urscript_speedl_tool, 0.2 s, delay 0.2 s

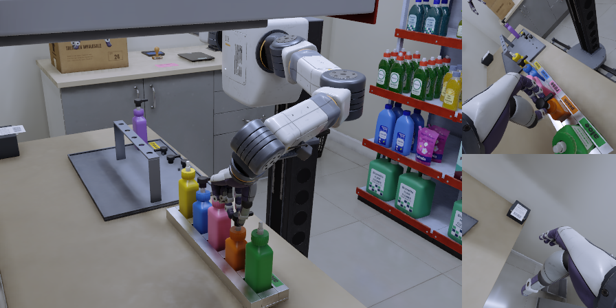R -497 316 1739, 0 100 0, -90 0 -43, 96, tips 15 -12 123, 21 106 124, 4 106 125, -13 107 122, -28 104 102. L 23 495 844, -2 100 0, 35 1 -94, 16, tips 14 -32 123, 24 -64 125, 5 -63 124, -10 -43 56, -22 -42 51. Base. Camera 640, 1 39 92, 100 -1 0

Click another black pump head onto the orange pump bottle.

speedl(in_tool([0.000, 0.000, 0.000, 0.00, 0.00, 0.00]), a=5) # right
rq_move(0) # right
set_thumb([0.000, 0.000, 0.000]) # right
set_index([0.000, 0.000, 0.000]) # right
set_middle([0.000, 0.000, 0.000]) # right
set_ring([0.000, 0.000, 0.000]) # right
set_little([0.000, 0.000, 0.000]) # right
speedl(in_tool([0.002, -0.027, -0.136, 0.00, 0.00, 0.00]), a=5) # left
rq_move(192) # left
set_thumb([0.000, 0.019, 0.002]) # left
set_index([-0.002, -0.026, 0.001]) # left
set_middle([0.000, -0.027, 0.002]) # left
set_ring([0.000, 0.000, 0.000]) # left
set_little([0.000, 0.000, 0.000]) # left
set_base([0.000, 0.000, 0.00])
